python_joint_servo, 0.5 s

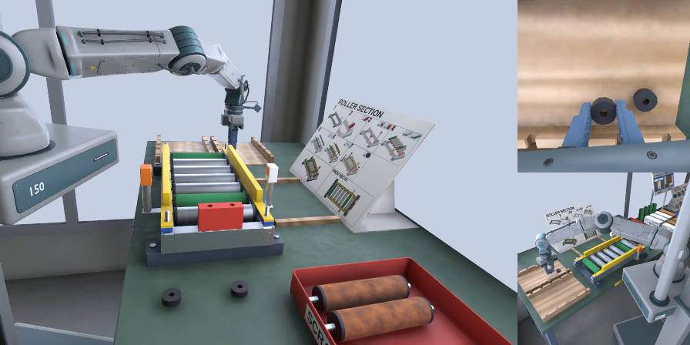R joints -42 80 53 48 -56 70 -124, 399 609 41, 0 1 -100, 44 -90 -1, 28. Torso joints 571. Base. Camera 601 -544 367, -7 94 -34, 99 11 9
arm.servo_j([-0.742, 1.396, 0.923, 0.842, -0.978, 1.229, -2.172])
arm.gripper.move(0.028)
torso.move(0.571)
base.move(0.000, 0.000, 0.000)

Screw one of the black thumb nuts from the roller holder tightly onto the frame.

arm.servo_j([-0.470, 1.113, 1.071, 1.457, -1.005, 1.176, -2.436])
arm.gripper.move(0.022)
torso.move(0.572)
